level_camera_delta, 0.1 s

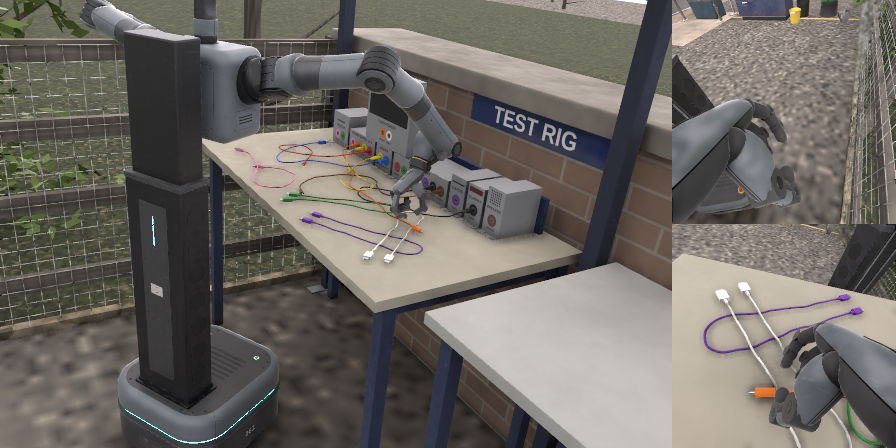R 260 691 1614, 27 91 -31, -95 20 -26, 14, tips 17 25 108, 26 68 109, 6 44 75, -13 41 67. L -585 576 2172, -37 88 29, 36 -15 92, 18, tips 17 -22 108, 26 -71 109, 6 -44 74, -13 -41 66. Base. Camera 1568, 3 41 91, 100 -7 0

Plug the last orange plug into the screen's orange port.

R496505506503500502501t500500500i500500500m500500500r500500500 L500500500500500500501t500500500i500500500m500500500r500500499 B500500500
